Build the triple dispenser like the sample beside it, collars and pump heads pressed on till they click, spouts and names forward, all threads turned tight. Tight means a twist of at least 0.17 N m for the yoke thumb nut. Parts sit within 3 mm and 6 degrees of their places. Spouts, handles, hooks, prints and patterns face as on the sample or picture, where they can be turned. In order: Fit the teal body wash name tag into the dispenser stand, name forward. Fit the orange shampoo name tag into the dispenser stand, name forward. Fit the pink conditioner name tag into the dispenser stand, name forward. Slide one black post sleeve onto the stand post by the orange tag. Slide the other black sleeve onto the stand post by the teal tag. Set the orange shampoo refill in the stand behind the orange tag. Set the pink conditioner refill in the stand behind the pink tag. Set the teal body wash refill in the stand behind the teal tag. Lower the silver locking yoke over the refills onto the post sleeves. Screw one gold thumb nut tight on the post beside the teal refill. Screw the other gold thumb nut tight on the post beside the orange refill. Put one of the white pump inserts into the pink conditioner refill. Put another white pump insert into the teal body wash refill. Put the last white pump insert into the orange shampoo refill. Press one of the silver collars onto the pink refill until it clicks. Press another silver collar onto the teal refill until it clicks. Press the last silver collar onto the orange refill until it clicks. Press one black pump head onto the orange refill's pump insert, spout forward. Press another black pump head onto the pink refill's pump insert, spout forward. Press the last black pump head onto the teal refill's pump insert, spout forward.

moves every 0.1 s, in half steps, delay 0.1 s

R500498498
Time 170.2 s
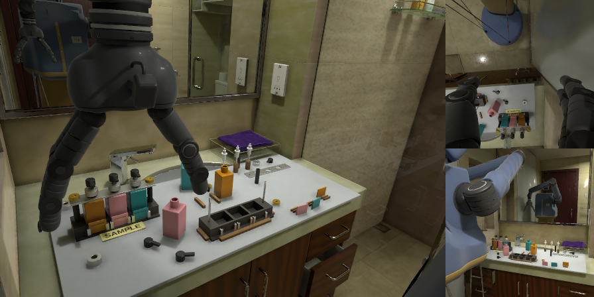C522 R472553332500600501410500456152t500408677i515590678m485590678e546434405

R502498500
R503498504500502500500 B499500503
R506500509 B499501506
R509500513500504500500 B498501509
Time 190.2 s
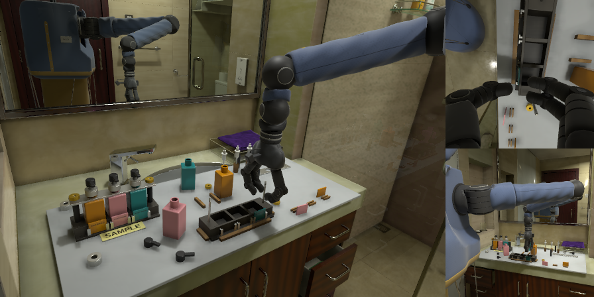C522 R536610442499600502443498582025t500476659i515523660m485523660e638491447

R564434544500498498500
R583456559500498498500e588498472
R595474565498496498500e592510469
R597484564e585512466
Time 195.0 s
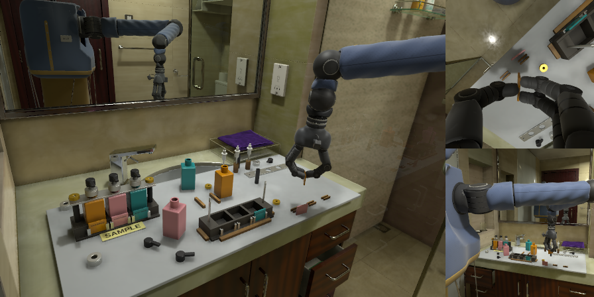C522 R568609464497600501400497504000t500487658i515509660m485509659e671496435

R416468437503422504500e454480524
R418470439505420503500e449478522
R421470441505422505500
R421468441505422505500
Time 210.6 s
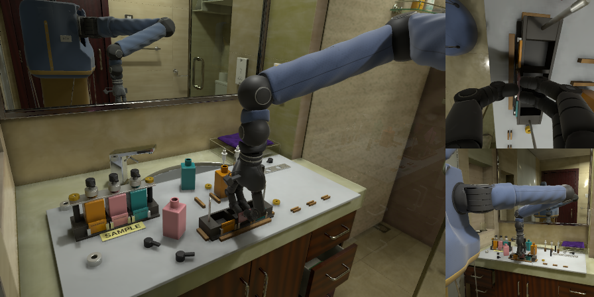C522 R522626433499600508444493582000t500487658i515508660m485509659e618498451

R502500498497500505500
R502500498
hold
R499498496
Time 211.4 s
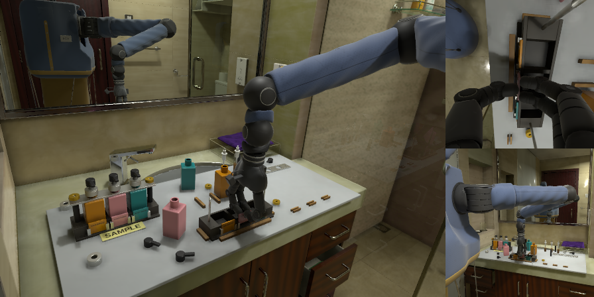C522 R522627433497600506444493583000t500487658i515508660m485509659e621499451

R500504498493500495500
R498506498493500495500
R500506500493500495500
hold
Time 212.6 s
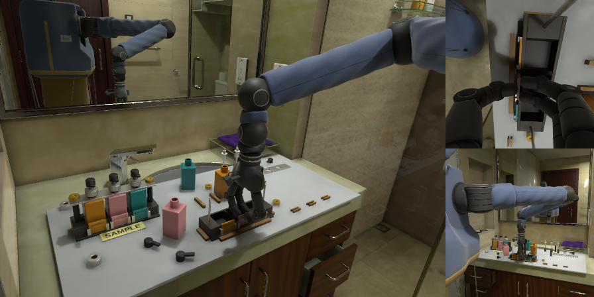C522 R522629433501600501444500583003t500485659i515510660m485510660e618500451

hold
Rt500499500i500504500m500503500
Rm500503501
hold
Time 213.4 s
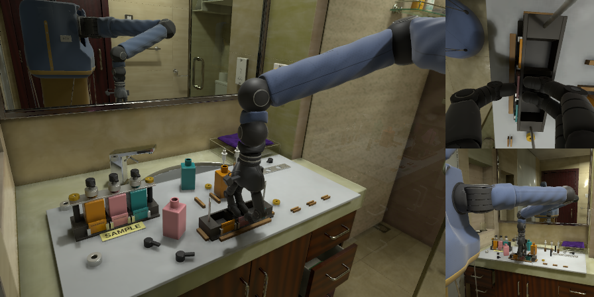C522 R522629433501600501444500583010t500483658i515515660m485515660e618500451

hold
hold
R502480498t500492500i500509500m500508500e500488498
R502456498m500509500
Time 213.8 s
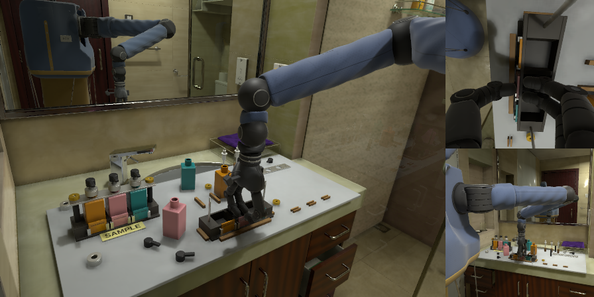C522 R522628433501600501444500583013t500481658i515517660m485517660e618499451

R499422496
R499396496e521454494
R497380496e519442492
R497376496e516442491
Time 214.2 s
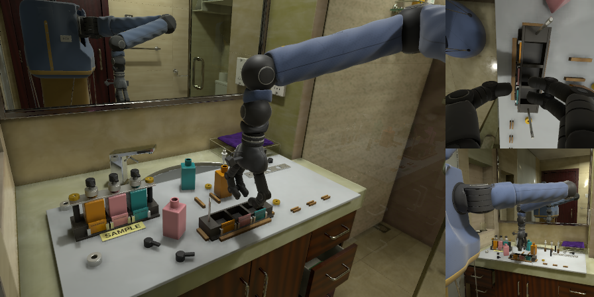C522 R522608433500600501444499583027t500475658i515524660m485524660e622489450

R500378500e516446489
R502380510e520448488
R508392531e524456487
R515408556498502498500e530466488
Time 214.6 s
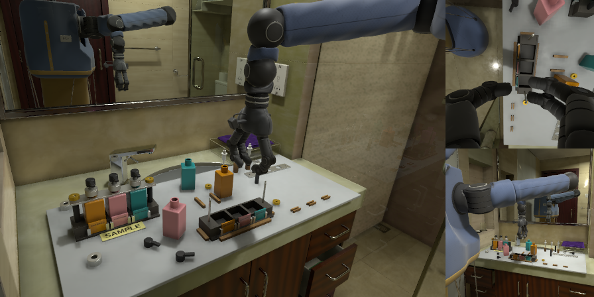C522 R522584436500600501444499583027t500475658i515524660m485524660e627478447

R523442581
R526472599500500498500e525488493
R530496608e516460487
R531506612e510460488
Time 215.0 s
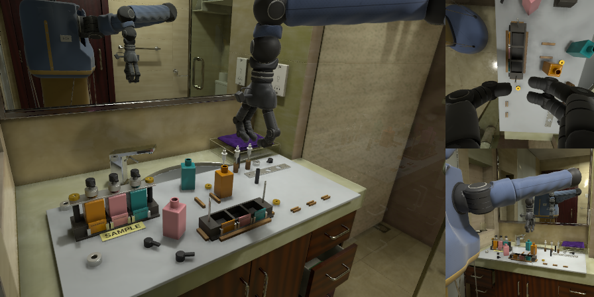C522 R528577456501600499445501583027t500475658i515524660m485524660e632472445

R531510612e505486495
R533516614e502508502
R533522614e497516505
R532528610e491520508
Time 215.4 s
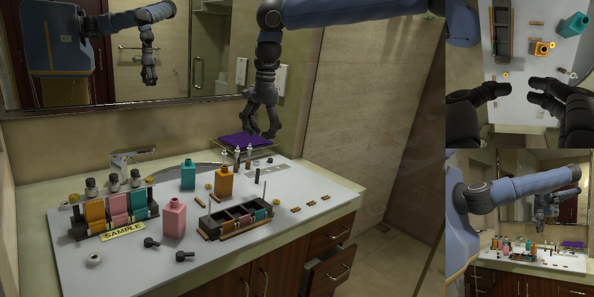C522 R534581480501600499445502583027t500475658i515524660m485524660e633471444

R528542600e484530511
R526564587504502499500e478534513
R522588567e476546515
R513602544e478552515
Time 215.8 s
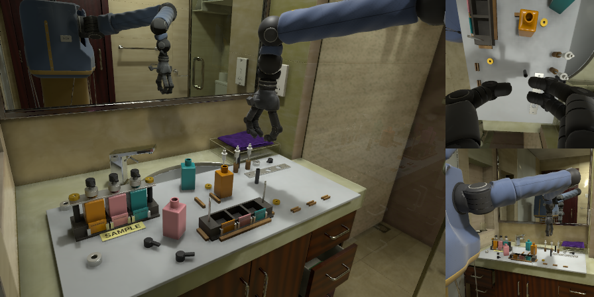C522 R539593499501600499445502584027t500475658i515524660m485524660e629477447

R508606521e483568516
R503596504e486564513
R500570498e489544508
R499544494
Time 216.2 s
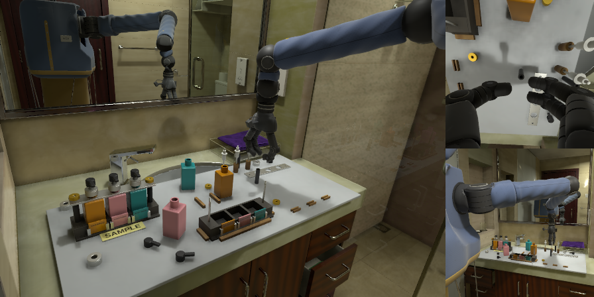C522 R541614503502600499445501584027t500475658i515524660m485524660e626487449

R499518494
hold
R500498498
hold
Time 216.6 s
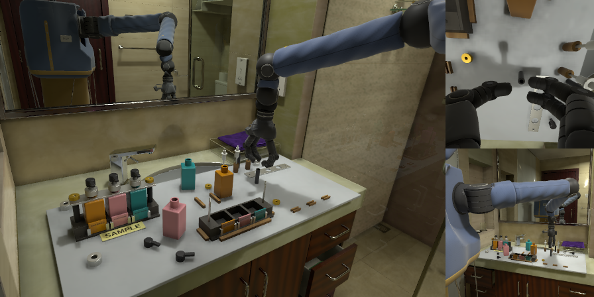C522 R541616502501600500445501584027t500475658i515524660m485524660e626489449

Rt500504500i500498500m500497500
R499508496t500506500i500495500m500495500
R499524496t500506500m500495500
R499536496i500495500m500495500
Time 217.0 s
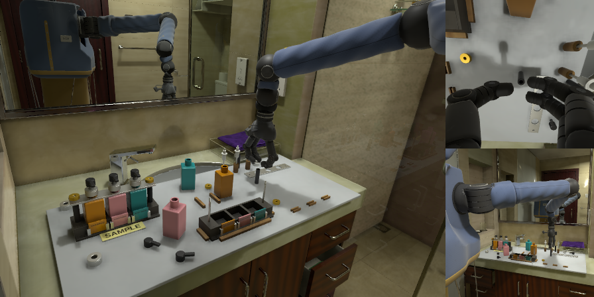C522 R540619502501600500445501584018t500480658i515520660m485520660e625490449

R500540498t500502500i500495500m500495500
R500532498t500502500i500495500m500495500
R502522498t500503500i500495500m500495500
R502508498t500503500i500495500m500495500
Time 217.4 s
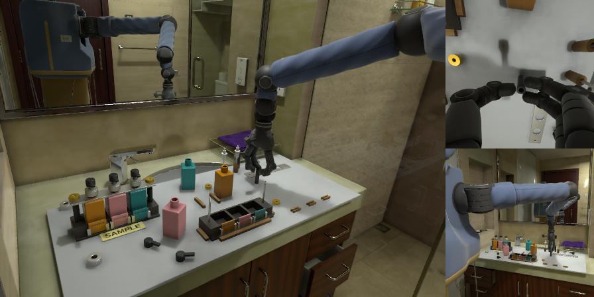C522 R540627503501600500445501584010t500482659i515515660m485515660e624494450

R501500496t500504500i500495500m500495500
Rt500504500i500495500m500495500e494502501
Rt500499500i500501500m500495500
Rt500501499i500499499m500499499
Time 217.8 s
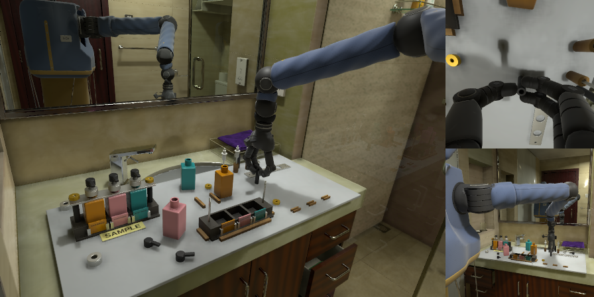C522 R540627502501600500445501584004t500485659i515511660m485510661e624494450

Rt500503497i500497498m500498498
R496486491500498500500i500497498m500500498
R490470480500494500500m500499498
R472456451500480500500m500498499e500480498
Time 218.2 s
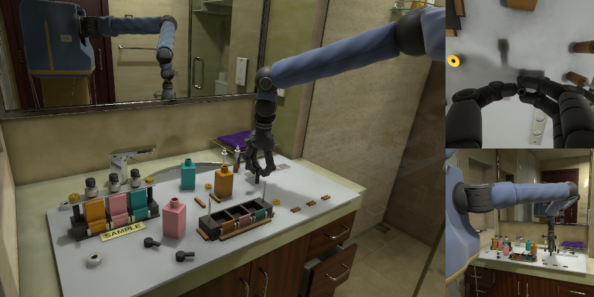C522 R539625501501600500444501583003t500485658i515511659m485510659e624493450

R456448421500464500500t500503499i500497499m500497499e493468497
R444448403500450500500e483464497
R441450398500442500500t500504499e479468498
R440454396498438500500t500505498i500496498m500496498e473472499
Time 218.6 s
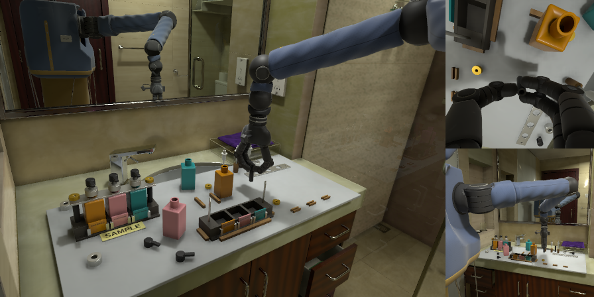C522 R529615483501600501420500560002t500486658i515511659m485510660e623485449

R440456396498434500500e465468499
R440456396498430500500t500505498i500495498m500495498e459466498
R440456394498428498500e453464497
R442454395498430498500e454466497
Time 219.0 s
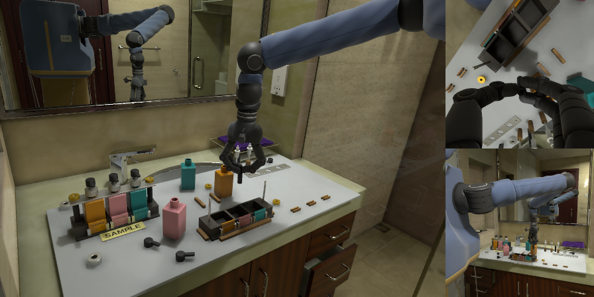C522 R517606461500600501401500514001t500486658i515510659m485510660e615477448

R442456395498432500500e452466495
R440456396498434500500e448466494
R441458398500438500500e437468492
R443462401500446500500e439470492
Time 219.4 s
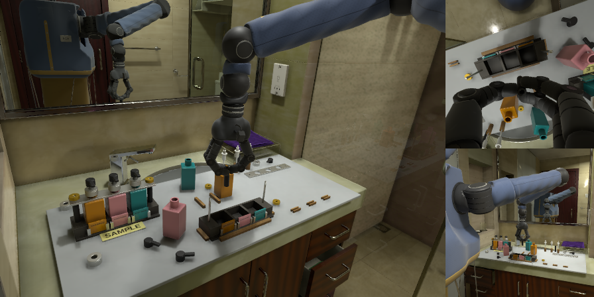C522 R505597440500600501406501466001t500486658i515510659m485509660e604469447

R451470410498458500500e443476491
R464486432498470500500i500496498m500496498
R478500460498482500500t500504498i500497499
R493506483498492500500m500497499
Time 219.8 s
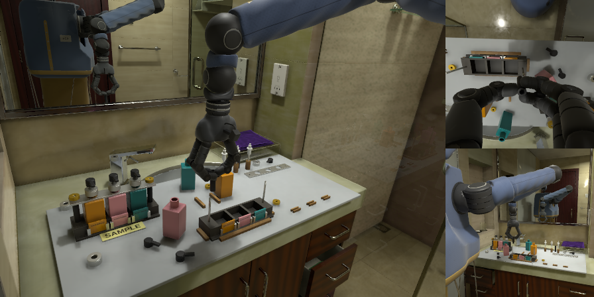C522 R497594426500600501417501444001t500486658i515510660m485509660e594465445

hold
Rt500503498m500497498
hold
hold
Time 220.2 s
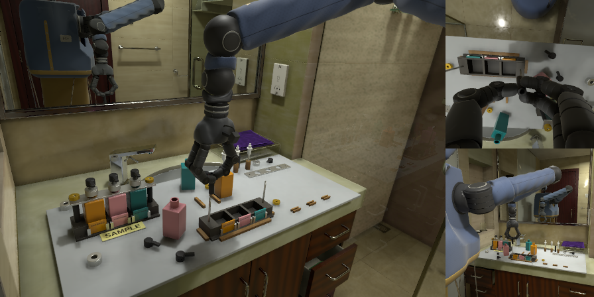C522 R497595425500600500417500444002t500486658i515510660m485510660e594465445

hold
R499502496498500502500
R500508498497502505500
R500512498497502505500
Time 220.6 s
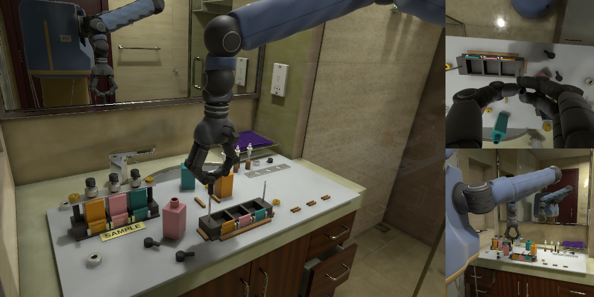C522 R496596425498600499417498444002t500486658i515510660m485510660e595467446

R500512498497502505500
R499512496
R499510496498500502500
hold
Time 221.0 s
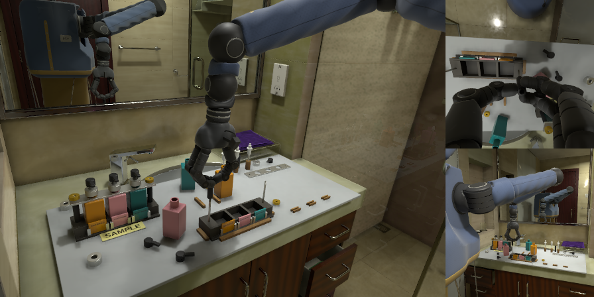C522 R496599425496600497417495445002t500486658i515510660m485510660e597469447

hold
hold
R502506498
R502518498
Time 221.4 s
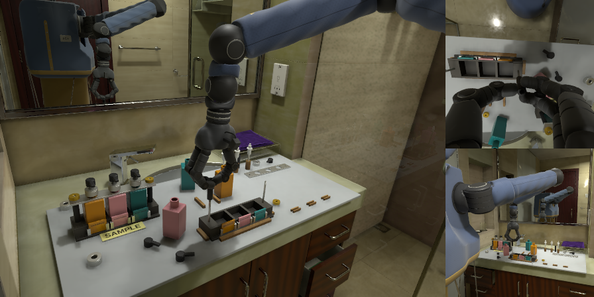C522 R496600425496600497417495445002t500486658i515510660m485510660e597470447

R502534498
R500544498e491526506
R499550496500502502500e491530506
R499548496
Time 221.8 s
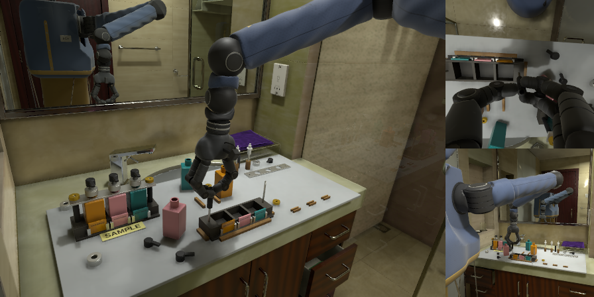C522 R496609425496600497417495445002t500486658i515510660m485510660e595475448

R502544498500502500500
R500536498
R500526498
R499514496
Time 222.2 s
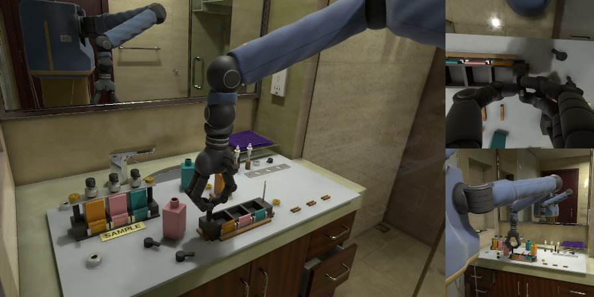C522 R496617425496600497416495446002t500486658i515510660m485510660e593480449

hold
hold
R502498498
hold
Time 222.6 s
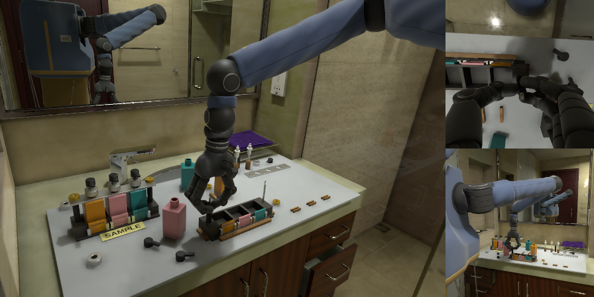C522 R496618425496600497416495446001t500486658i515510660m485510660e593481449

Rt500502499m500498499
Rt500501500i500499500m500499500
Rt500499500i500501500m500501500
Rt500498500i500502500m500502500
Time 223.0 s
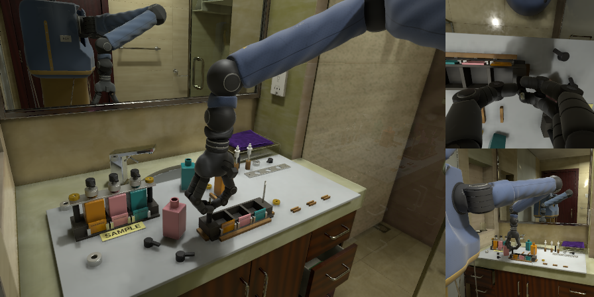C522 R497618425496600497416495446003t500485658i515510660m485510660e593481449

Rt500497500i500504500m500504500
Rt500496500i500505500m500505500
Rt500495500i500508500m500508500
Rt500498500i500507500m500507500
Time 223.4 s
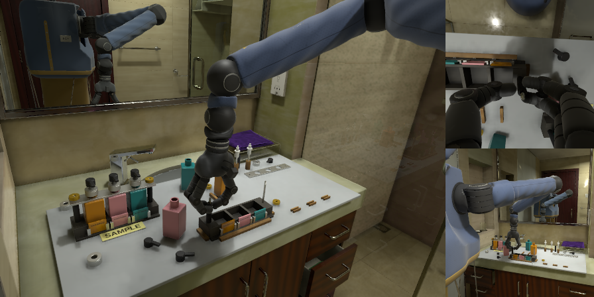C522 R497618425496600497416495446012t500481658i515516660m485515660e593481449

Ri500503500m500504500
Rm500501500
hold
hold
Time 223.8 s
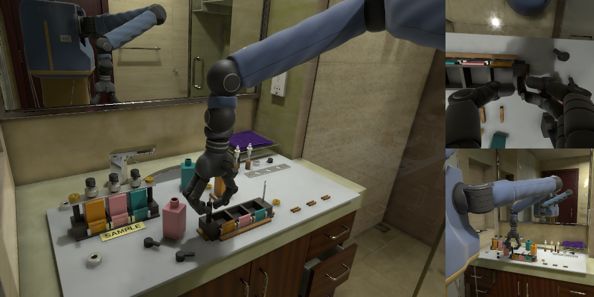C522 R497618425496600497416495446016t500480658i515519660m485519660e593481449

R499478496t500494500i500505500m500505500
R499458496e512480498
R500434498500504500500e517464494
R501426506502508500500e521462494
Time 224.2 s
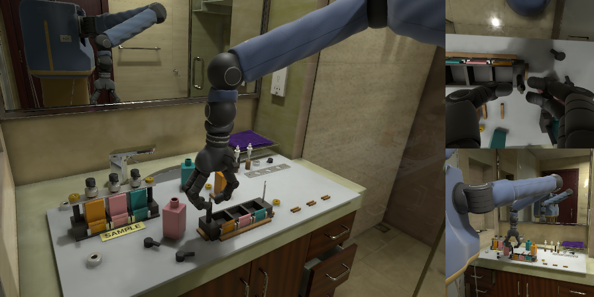C522 R497611425496600497416495447026t500475658i515523660m485523660e595476448

R509438533502514500500e532474496
R517464566502522500500t500500501e536490499
R523482595502532502500e545502501
R526486609504540501500
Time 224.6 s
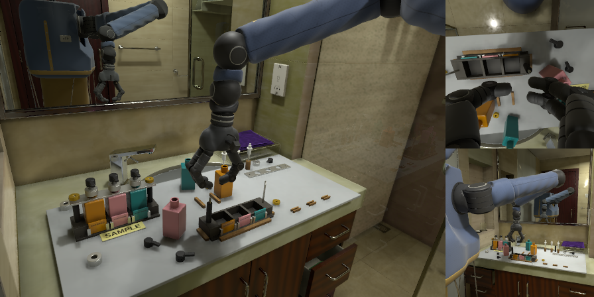C522 R500602438495600499408495461027t500474659i515524660m485524660e603472448

R529490614506544501500
R531490614507546503500e537514503
R529492614507550503500e537514503
R529492613507552505500e529516502
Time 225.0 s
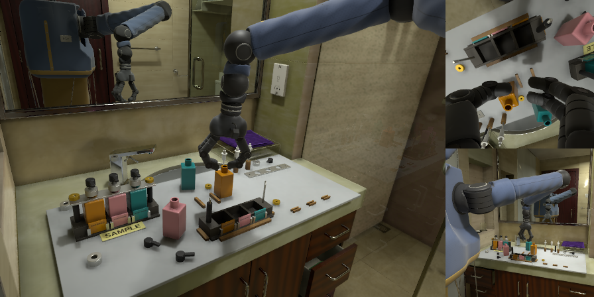C522 R506601463493600504400494493027t500474659i515524660m485524660e612475448

R529494614507554505500e527522503
R531492614507554507500e519518502
R532492616506554507500
R529490614506554507500
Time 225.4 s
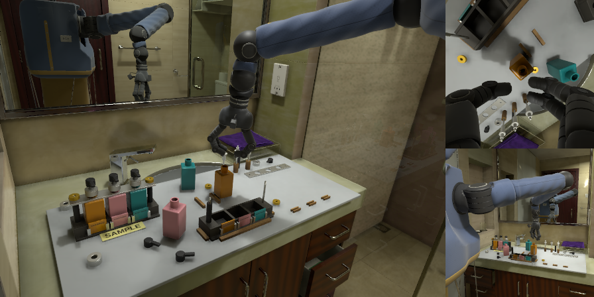C522 R512600488492599510406489531027t500474659i515524660m485524660e617478448

R529492614506554509500
R529492613508552509500e501522504
R531494612506550509500e495518503
R529500613506548511500e487526507
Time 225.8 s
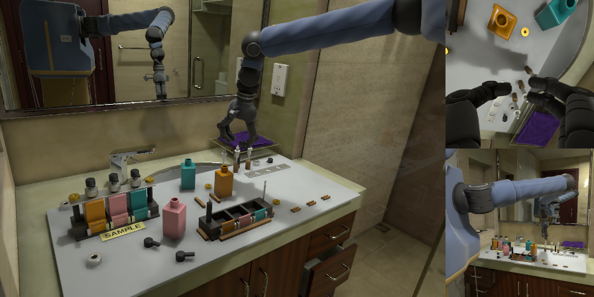C522 R518599513491598516425483564027t500474659i515524660m485524660e618482449

R526518609506544511500e481536508
R524536597506540509500
R518560568506534507500
R509570537504528507500
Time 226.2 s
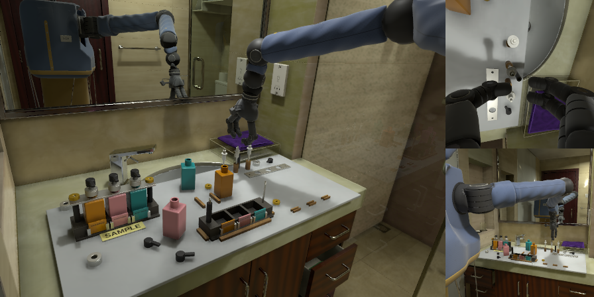C522 R523607533490597521448477583027t500474659i515524660m485524660e614489450

R502562512503518505500
R500538500505510503500
R497516495
hold
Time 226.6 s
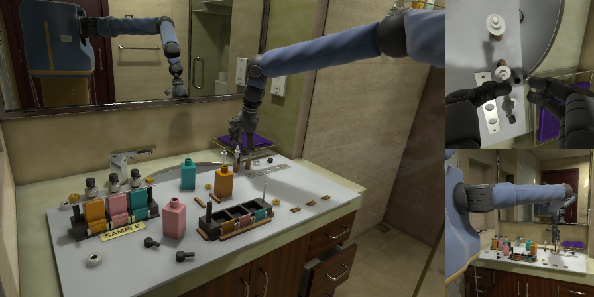C522 R523616535490597523457475587027t500474659i515524660m485524660e614496451

hold
hold
R502512498t500505500i500496500m500496500e486508501
R501526496i500495500m500495500
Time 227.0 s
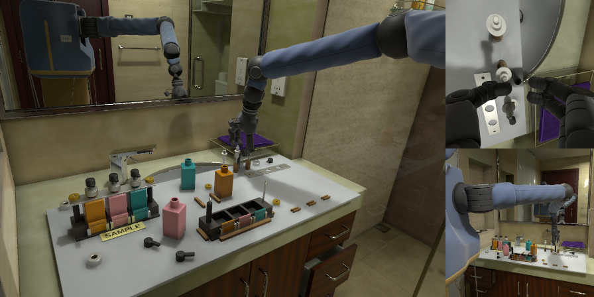C522 R523618535489597523457474586026t500475659i515523660m485523660e613496451

R501536496t500505500
R499536496t500503500i500495500m500495500
R499532496t500503500i500495500m500495500
R499520496t500503500i500495500m500495500
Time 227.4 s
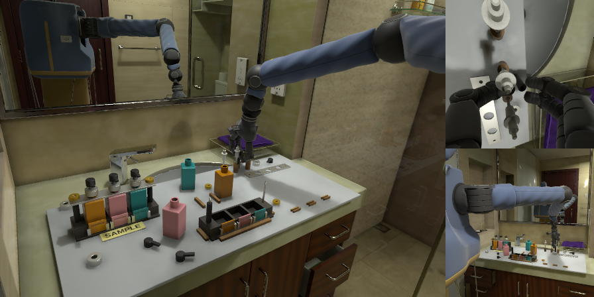C522 R523626535490597523457474586014t500481659i515517660m485517660e612500451

Rt500503499i500495500m500495500
R499498496t500504499i500495500m500495500
Rt500504500i500495500m500495500
Rt500504500i500495500m500495500
